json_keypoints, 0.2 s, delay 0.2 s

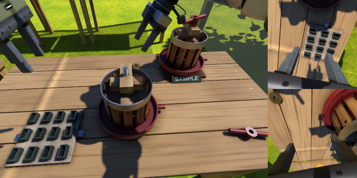R 568 -60 217, -8 49 -87, -97 -22 -4, 76. L 380 219 287, 0 0 -100, -100 0 0, 53. Base. Head -3 49. Camera 118 -5 465, 65 -4 -76, -6 -100 0
{"right": {"points": [577.8, -118.4, 321.0, 614.8, -49.0, 218.6, 521.7, -70.1, 215.2]}, "left": {"points": [379.9, 219.5, 406.6, 343.5, 219.6, 286.7, 416.1, 219.4, 286.6]}, "base": [0.0, 0.0, 0.000], "head": [-0.060, 0.857]}

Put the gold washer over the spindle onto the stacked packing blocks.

{"right": {"points": [574.4, -134.4, 275.2, 634.0, -67.9, 182.0, 539.0, -61.4, 174.8]}, "left": {"points": [379.6, 220.0, 406.3, 343.3, 219.9, 286.3, 415.8, 219.8, 286.3]}, "base": [-0.2, 0.0, 0.000], "head": [-0.062, 0.856]}
